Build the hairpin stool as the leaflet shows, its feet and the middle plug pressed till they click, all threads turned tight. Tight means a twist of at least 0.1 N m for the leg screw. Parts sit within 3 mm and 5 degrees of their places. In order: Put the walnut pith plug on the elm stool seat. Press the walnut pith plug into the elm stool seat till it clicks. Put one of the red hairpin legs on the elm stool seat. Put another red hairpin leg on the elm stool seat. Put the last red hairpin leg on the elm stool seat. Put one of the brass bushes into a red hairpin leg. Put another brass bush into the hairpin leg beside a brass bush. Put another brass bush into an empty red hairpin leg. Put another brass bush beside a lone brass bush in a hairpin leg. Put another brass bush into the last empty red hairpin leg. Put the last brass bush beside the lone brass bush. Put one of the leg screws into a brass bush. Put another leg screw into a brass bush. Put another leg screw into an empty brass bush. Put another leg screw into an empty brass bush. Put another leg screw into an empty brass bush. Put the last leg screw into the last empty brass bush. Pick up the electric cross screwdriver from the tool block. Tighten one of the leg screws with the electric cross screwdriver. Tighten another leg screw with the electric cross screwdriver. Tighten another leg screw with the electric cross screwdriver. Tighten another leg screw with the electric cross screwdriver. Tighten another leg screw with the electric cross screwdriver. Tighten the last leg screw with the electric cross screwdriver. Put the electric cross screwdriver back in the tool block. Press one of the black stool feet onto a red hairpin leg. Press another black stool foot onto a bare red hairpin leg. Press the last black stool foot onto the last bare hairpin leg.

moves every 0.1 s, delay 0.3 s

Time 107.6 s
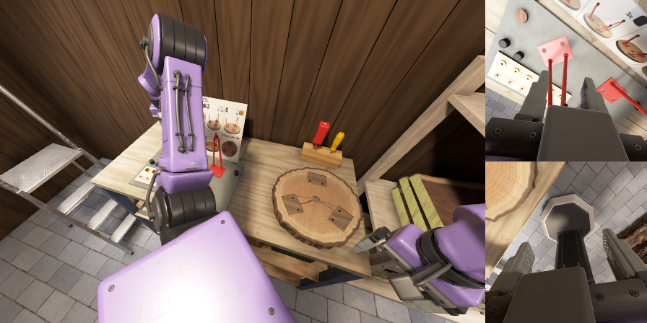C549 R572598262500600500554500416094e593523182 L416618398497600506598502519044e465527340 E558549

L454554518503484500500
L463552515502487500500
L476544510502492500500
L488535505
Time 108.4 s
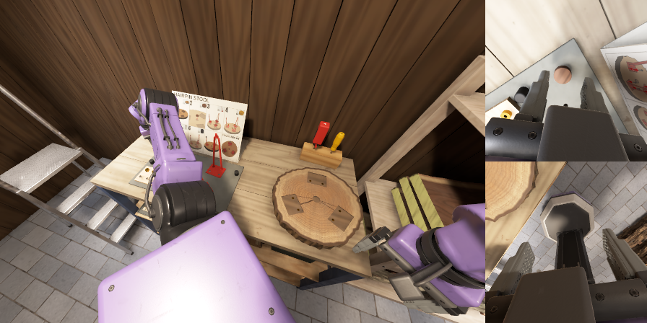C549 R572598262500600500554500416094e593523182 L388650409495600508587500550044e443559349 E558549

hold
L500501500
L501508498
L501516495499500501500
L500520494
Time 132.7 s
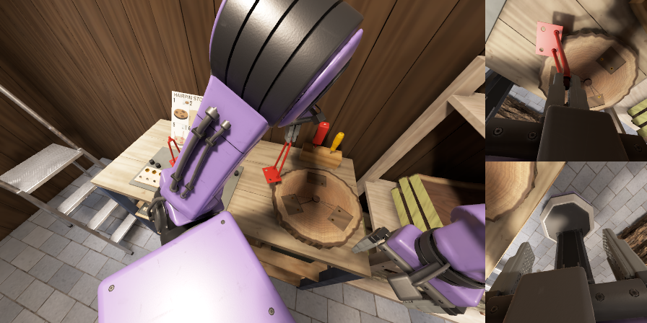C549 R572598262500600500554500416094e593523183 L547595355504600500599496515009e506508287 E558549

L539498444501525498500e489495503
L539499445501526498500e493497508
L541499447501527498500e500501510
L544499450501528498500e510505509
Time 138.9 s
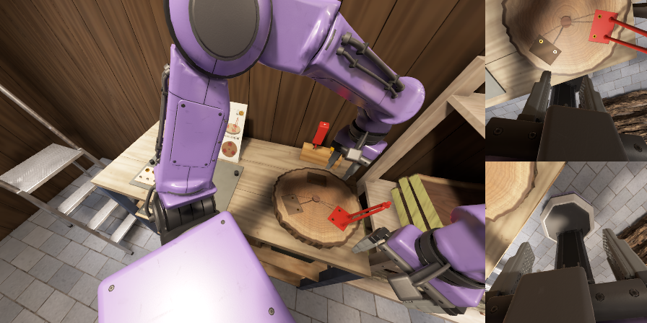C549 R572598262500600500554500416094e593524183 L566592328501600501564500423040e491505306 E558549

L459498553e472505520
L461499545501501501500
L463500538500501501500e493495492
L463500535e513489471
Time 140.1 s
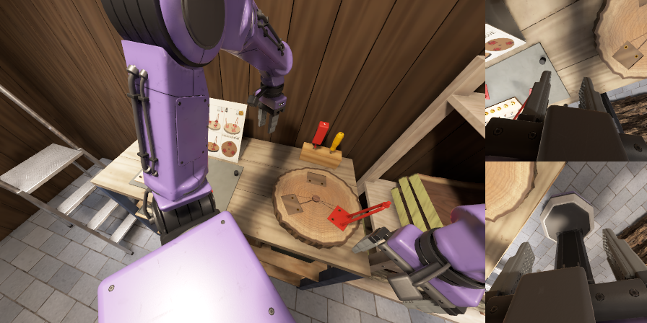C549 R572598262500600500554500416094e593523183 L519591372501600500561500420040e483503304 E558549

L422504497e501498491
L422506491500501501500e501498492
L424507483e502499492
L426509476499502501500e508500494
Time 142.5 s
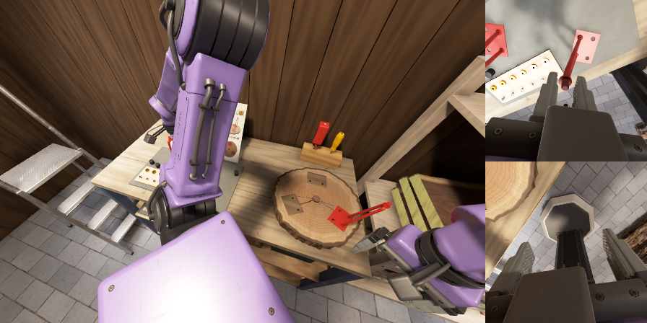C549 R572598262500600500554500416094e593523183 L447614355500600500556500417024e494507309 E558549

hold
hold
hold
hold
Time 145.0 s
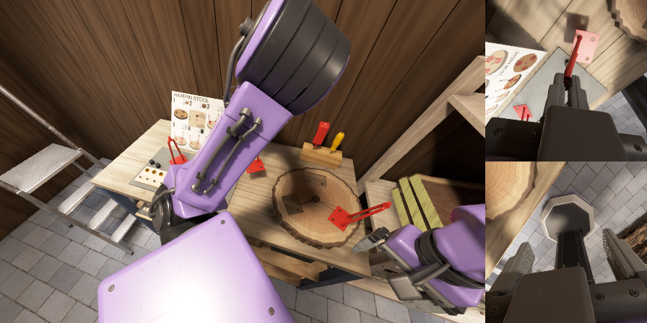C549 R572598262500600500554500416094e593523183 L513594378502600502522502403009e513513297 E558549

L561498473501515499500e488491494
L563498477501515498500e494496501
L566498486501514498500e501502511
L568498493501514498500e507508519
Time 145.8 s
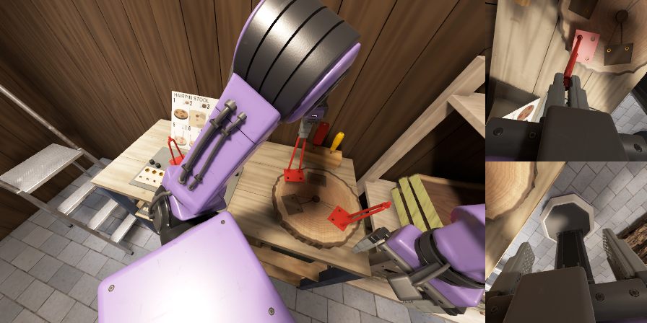C549 R572598262500600500554500416094e593523183 L558594365505600504489505401009e513513294 E558549

L543503503501508499500
L533506503501506499500
L520510502
L509512501500502499500
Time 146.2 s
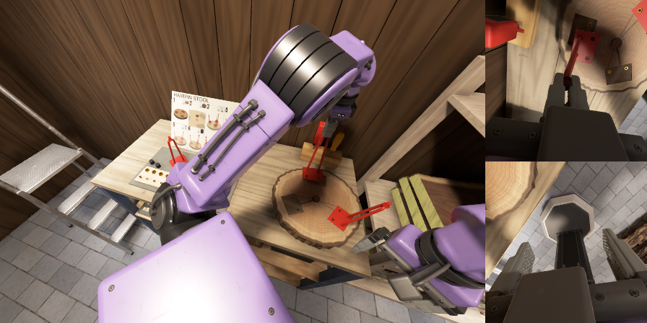C549 R572598262500600500554500416094e592523183 L579594366507600505476507403009e519520302 E558549

L502509500
L499504500
hold
hold
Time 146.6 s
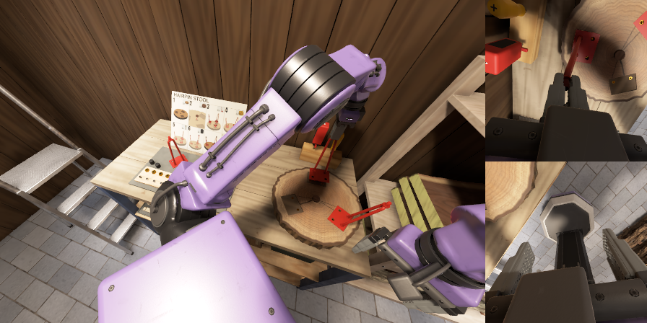C549 R572598262500600500554500416094e592523182 L586598367508600505472508404009e524526306 E558549

hold
L500503500
L500507500
L500510500499500501500
L500509500
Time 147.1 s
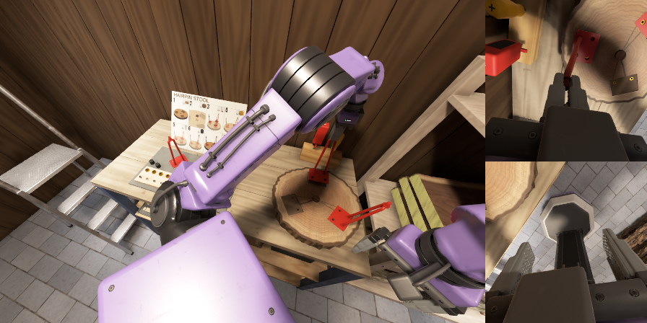C549 R572598262500600500554500416094e592523183 L586599367508600505472508404009e524526306 E558549

L500507500
L500505500
L498502500
L496500500
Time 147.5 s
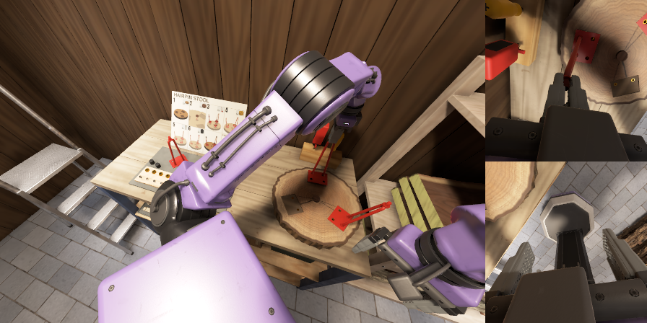C549 R572598262500600500554500416094e592523183 L587603368507600505472507404009e525528307 E558549

L495499500
L495499499
L498499497500499502500
L502499495501499504500
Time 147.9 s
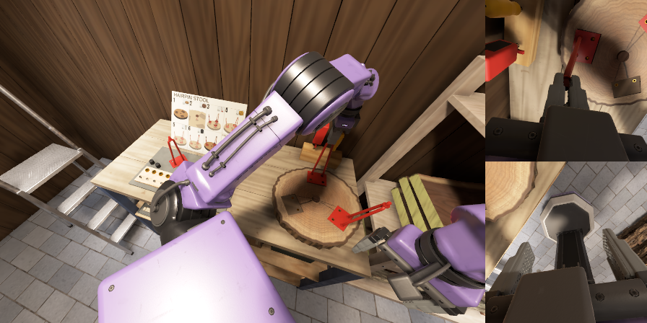C549 R572598262500600500554500416094e592523183 L586604368508600505471507404009e525528307 E558549

L506500494501499506500
L508500493501499505500
L507500494500500504500
L506500495499501502500
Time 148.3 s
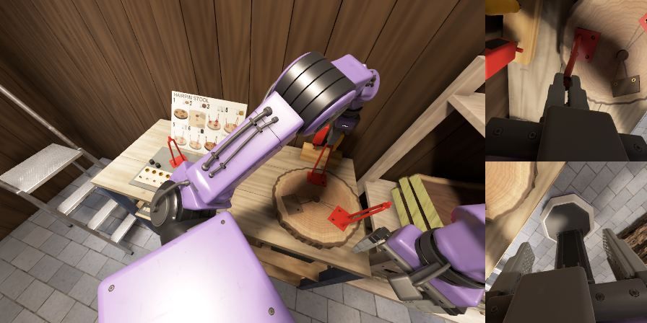C549 R572598262500600500554500416094e593523183 L586604367505600505472507404009e525528306 E558549

L504501498497502501500
L502501502495502500500
L502503506494501501500
L502504508494501501500
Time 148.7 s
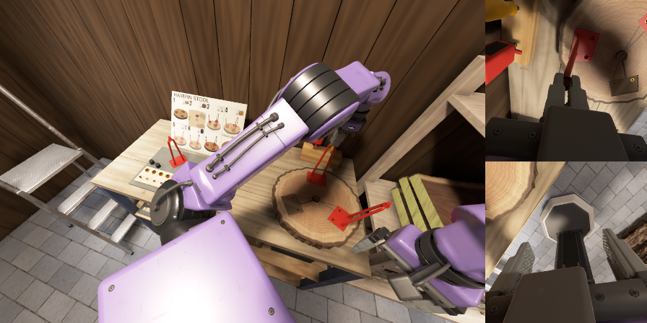C549 R572598262500600500554500416094e592523183 L589605366501600506471506404010e528531307 E558549

L502504508495500501500
L502503507
L501502504
hold
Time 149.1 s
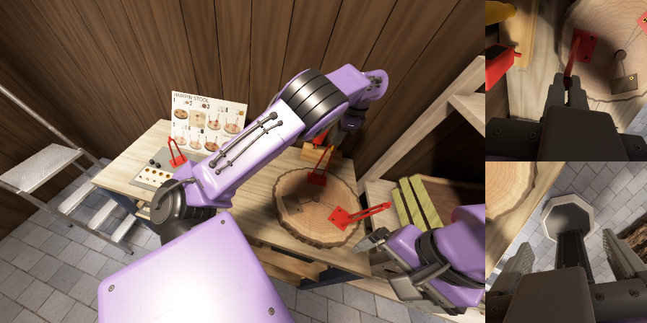C549 R572598262500600500554500416094e593523182 L590606368500600500470500405010e528535313 E558549

hold
hold
hold
L500501500500500500531
hold
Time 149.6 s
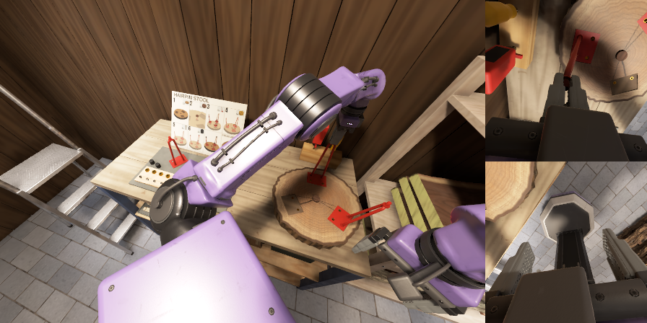C549 R572598262500600500554500416094e593523183 L590606370500600499470499404009e529537315 E558549

hold
hold
L498493500
L496480501
L486470505500497500500e492484496
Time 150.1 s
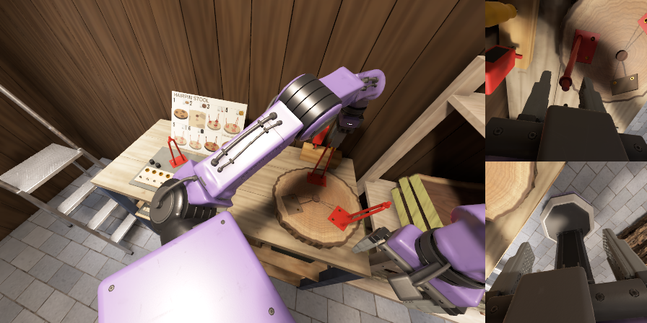C549 R572598262500600500554500416094e593523183 L590607370499600499470499404040e529537315 E558549

L470468511500493500500e485475494
L452473518500489500500e479469493
L439479523500486500500
L432485526500485500500
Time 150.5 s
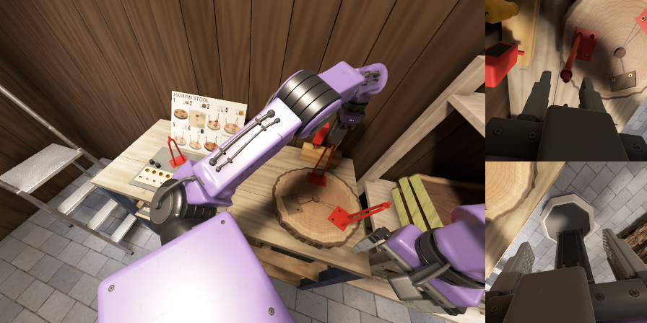C549 R572598262500600500554500416094e592523183 L588601370500600499471499404040e527535314 E558549

L429490527500484500500
L429495527500484501500
L429499526500484501500e477484503
L432502525500485501500e480488504
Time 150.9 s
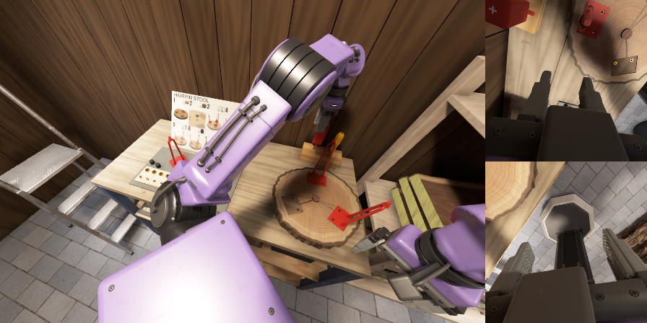C549 R572598262500600500554500416094e593524183 L569593377500600499486499401040e519524312 E558549

L438505523500486501500e483492506
L449507519500488501500
L462510514500491501500
L476509509500494500500
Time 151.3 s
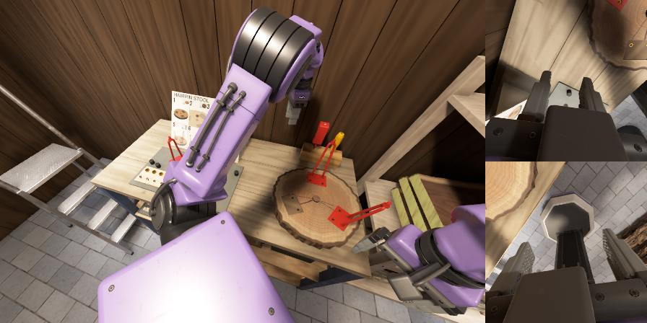C549 R572598262500600500554500416094e593523183 L542592388500600499508499400040e508516314 E558549

L489506504
hold
L500500500
hold
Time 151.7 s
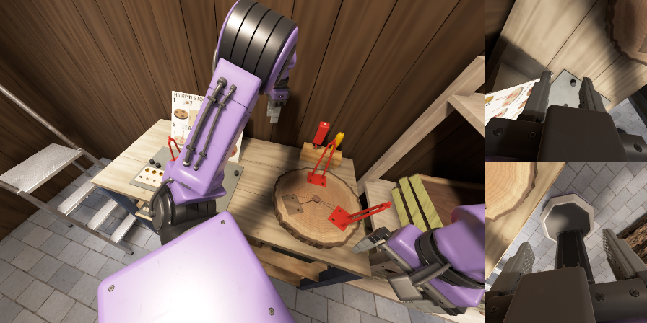C549 R572598262500600500554500416094e593523183 L529595392500600499518499402040e505516316 E558549

hold
B497500500
B488500500
B474500500
B461500499
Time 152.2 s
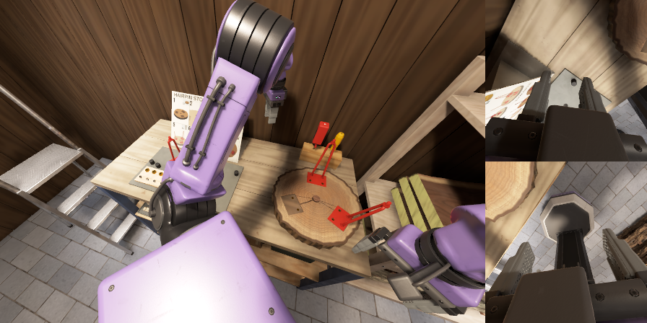C549 R572598262500600500554500416094e593523183 L528596392500600499519499402040e505516316 E558549

B450500498
B442500498
B437500498
B435500499
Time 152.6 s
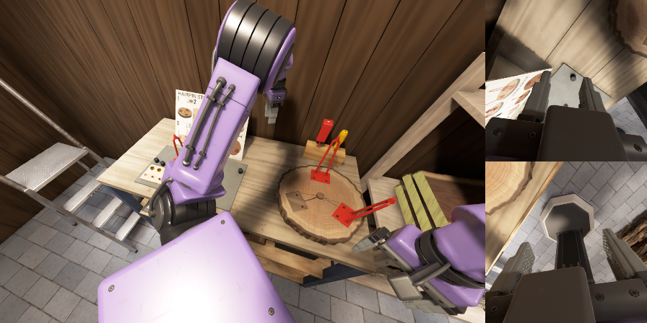C549 R572599261499600499554500416094e591523182 L528596392499600499519499402040e503516315 E558549

B437500499
B442500499
B451500499
B461500499
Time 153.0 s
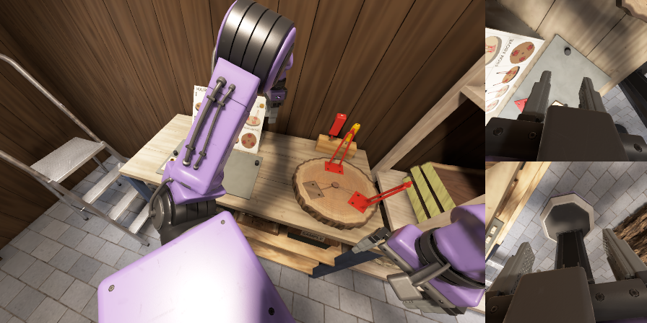C549 R572598262500600500554500416094e590523181 L528596392500600499519499402040e502516314 E558549

L503501502500500501500 B474500499
B488500500
hold
hold
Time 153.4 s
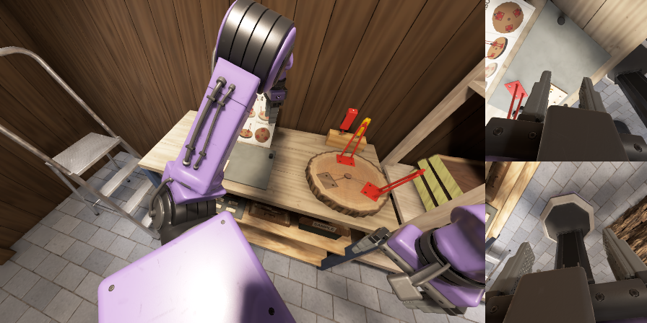C549 R572598262501600500554500416094e593524183 L529595393501600499518499402040e506516316 E558549

L487496507500496500500 B500500500
L466490512500492500500
L445488519500487500500
L434493525500484500500
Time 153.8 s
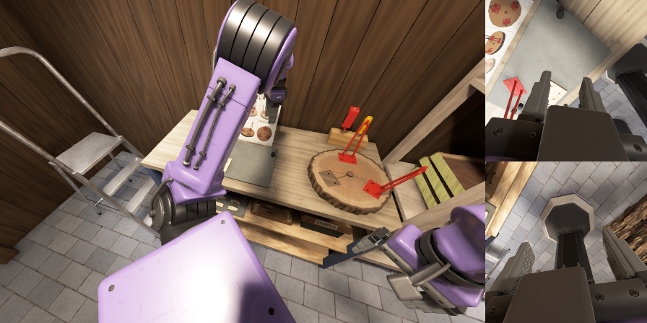C549 R572598262500600500554500416094e592523182 L528596392499600499519499402040e504515316 E558549

L429500529500482500500
L428505531500482500500e477505522
L428510530501482500500
L429513528501482501500
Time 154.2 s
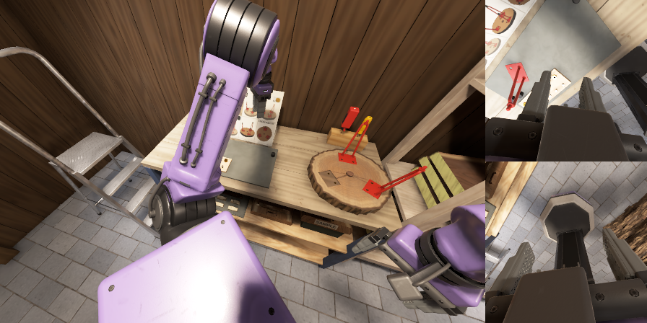C549 R572598262500600500554500416094e593524183 L510592400500600499534499406040e497515322 E558549

L436517524501484501500
L447520520500487501500
L466524514500491501500
L482525507
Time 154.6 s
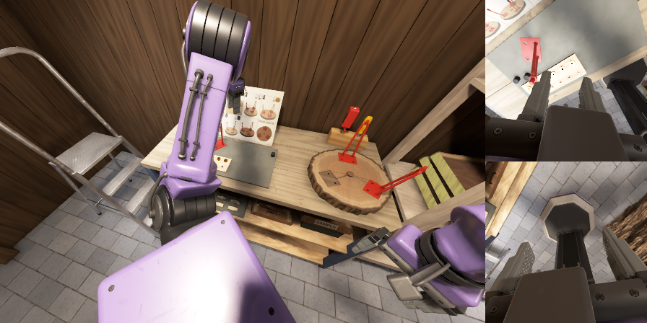C549 R572598262500600500554500416094e593524183 L487595408500600499552499414040e490517328 E558549

L494518502
hold
L500501499501500500500
hold
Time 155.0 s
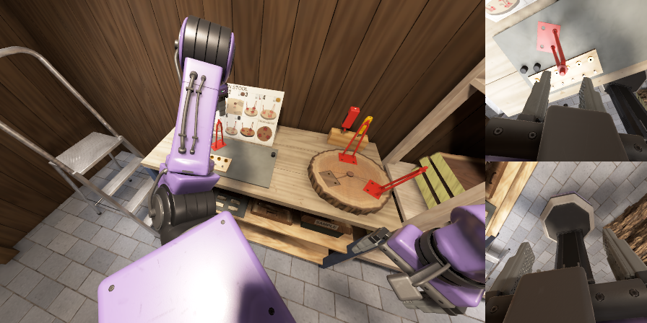C549 R572598262500600500554500416094e593524182 L473603414500600499562499422040e485522335 E558549

hold
L498508500500500500484
L496515500
L496520499500500499500
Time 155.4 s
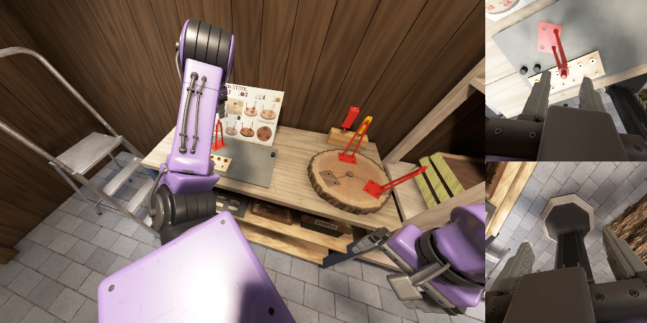C549 R572598262500600500554500416094e593524183 L472605414500600500562500422040e484522336 E558549

L497519499
L499515499
L500511500
hold
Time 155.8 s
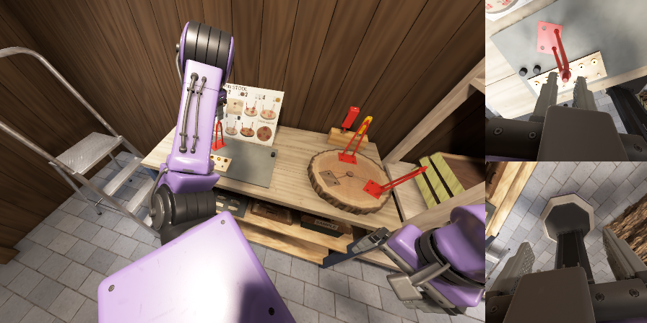C549 R572598262500600500554500416094e593523183 L471610414500600500562500422024e484524337 E558549

hold
hold
L500500500501500500476
hold
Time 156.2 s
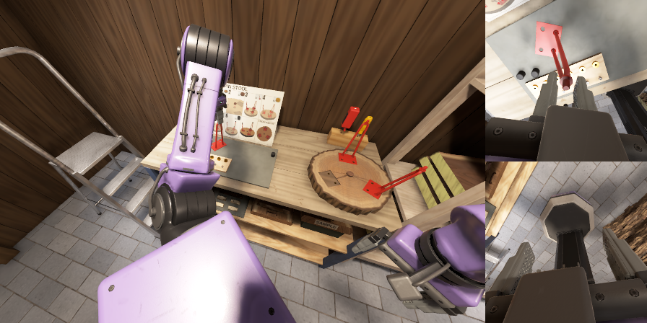C549 R572598262500600500554500416094e593523183 L471614414500600500562500422024e484525338 E558549

hold
hold
hold
L500499499500500500500
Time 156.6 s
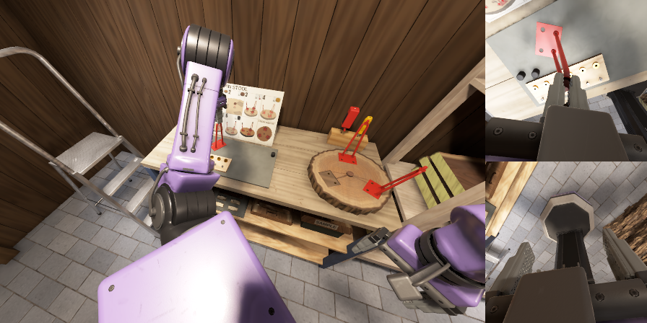C549 R572598262500600500554500416094e593523183 L471614414500600500562500422009e484525338 E558549

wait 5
L500498499
hold
hold
L500487499e503497496
L502476497500501500500
L511468494501506500500
L522467488501511500500
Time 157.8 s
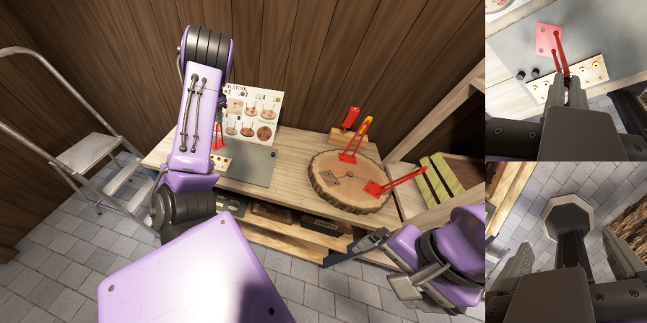C549 R572598262500600500554500416094e593523182 L471614414500600500562500422009e484525338 E558549

L537470480501518500500
L548474473501524500500
L556480469502528500500
L559485467502530500500e518482467
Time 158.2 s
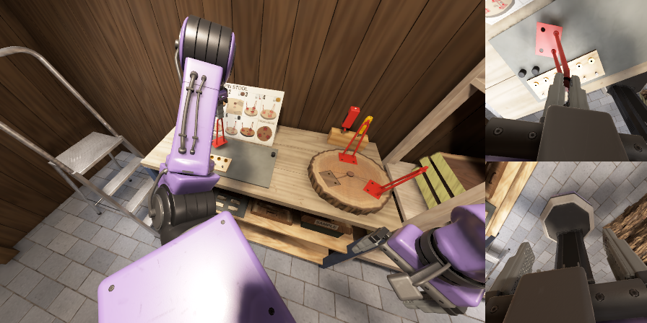C549 R572598262500600500554500416094e593523182 L475605412501600500558500418009e485521333 E558549

L561488467502531500500e517486469
L562490466502532500500e515488471
L562492466502531499500e513491474
L562494467502531499500
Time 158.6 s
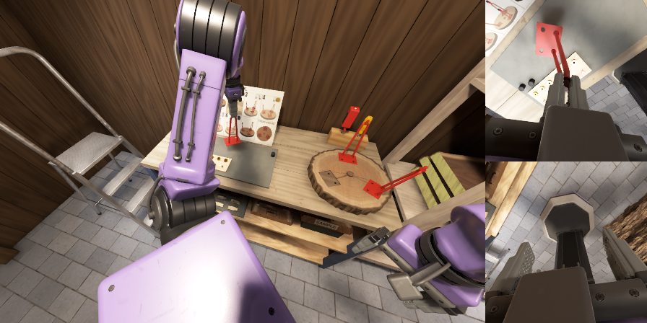C549 R572598262500600500554500416094e593523183 L495598401501600502525502403009e492512320 E558549

L562495466502531500500
L563497466502532500500
L563497466502531500500
L562498467502531500500
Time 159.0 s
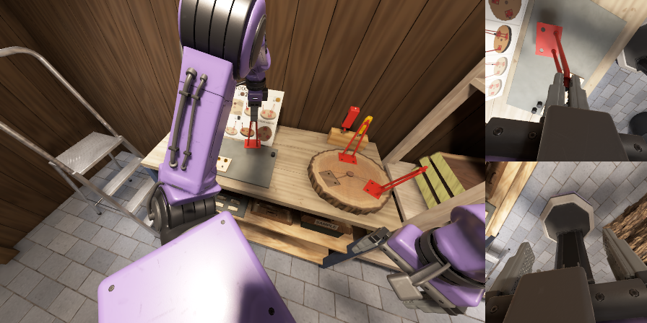C549 R572598262500600500554500416094e593523183 L517595389503600503487503401009e497509311 E558549

L562498467503531500500e517502487
L562499467503532500500e518504488
L563499466503531500500
L562499466503531501500
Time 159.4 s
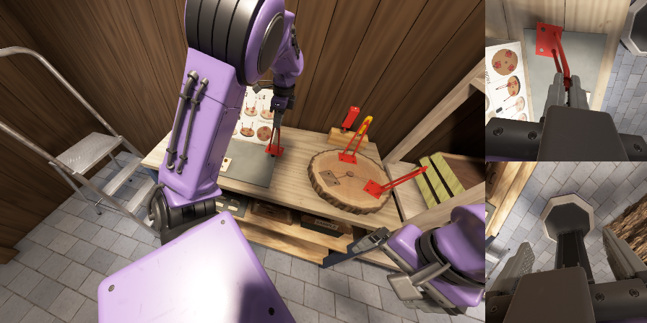C549 R572598262500600500554500416094e592523183 L537595379503600504454505411009e499509307 E558549

L561498467503531500500
L560498468503530500500
L555499470503528500500
L549501473502525500500e521514497
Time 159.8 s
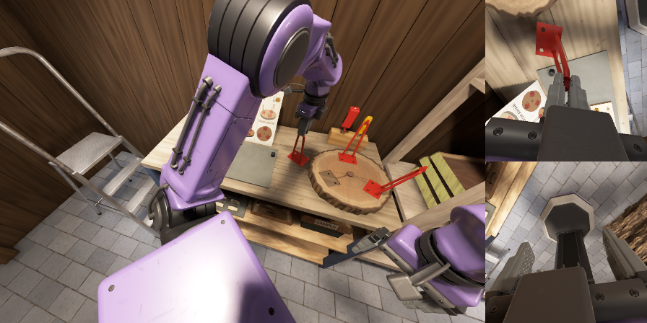C549 R572598262500600500554500416094e592523183 L559595368504600506424507435009e506511304 E558549

L540504478502520500500
L531508484502515500500
L518512490501509500500
L507514496
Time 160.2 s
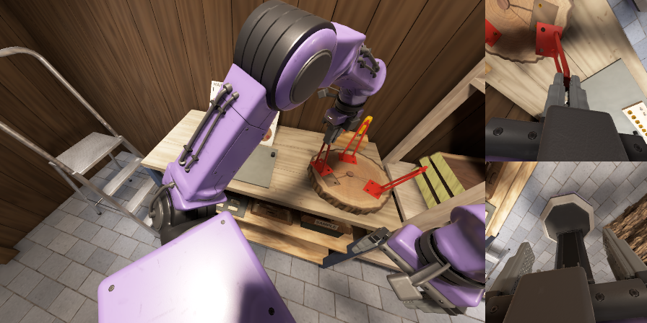C549 R572598262500600500554500416094e592523183 L579595357505600507406507466009e513515303 E558549

L501510499500501499500
hold
hold
hold
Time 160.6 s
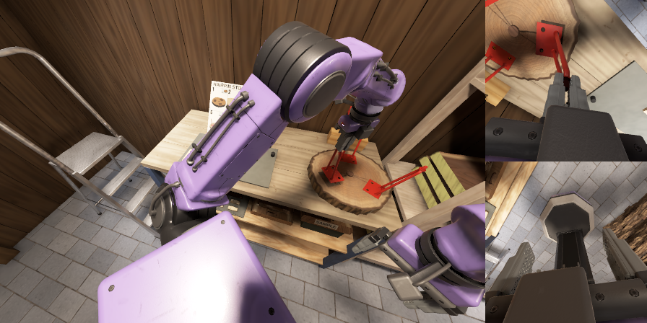C549 R572598262500600500554500416094e592523183 L587599353505600507402507480009e518519303 E558549

L500502500
L499507500
L498510501500500499500
L498509500
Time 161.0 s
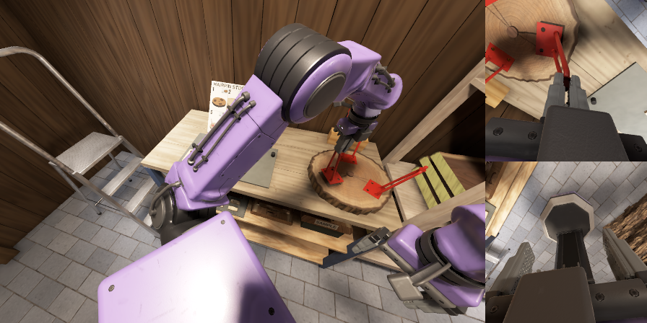C549 R572598262500600500554500416094e592523183 L587601353506600507402507479009e519519303 E558549

L498507500500499499500
L499505499
L500502498
L501500496
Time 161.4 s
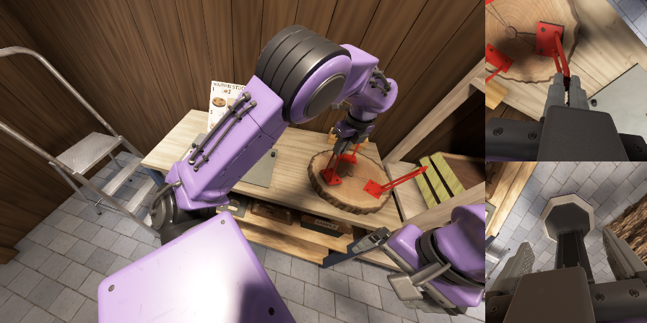C549 R572598262500600500554500416094e592523182 L587604353506600507402508479009e519520304 E558549

L500499495
L499498496500500499500
L497499499498501498500
L496499503496502498500
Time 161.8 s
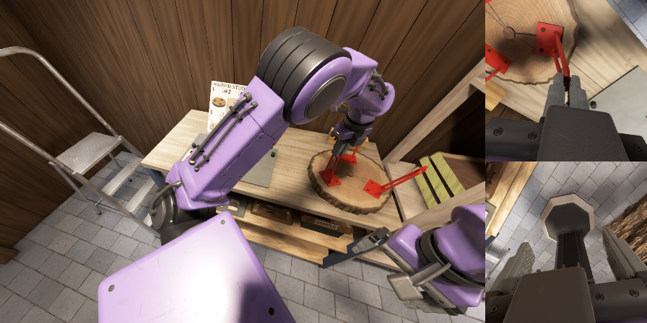C549 R572598262500600500554500416094e592523183 L587606352506600507403508479009e519520303 E558549

L495500507495502498500
L495500509495501499500
L495500508
L497499505499498500500
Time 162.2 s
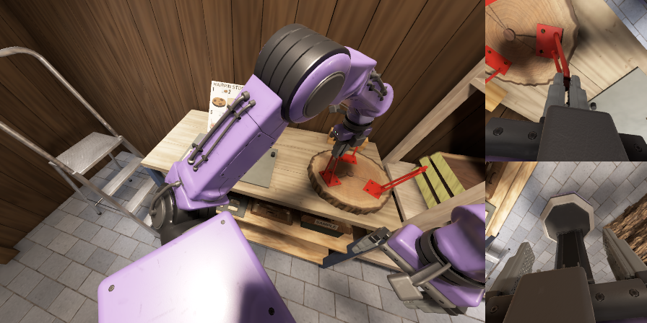C549 R572598262500600500554500416094e592523183 L586606352508600506403509479009e518520305 E558549

L500497502500498502500
L503497500500497504500
L507497500500498505500
L509499501500499505500
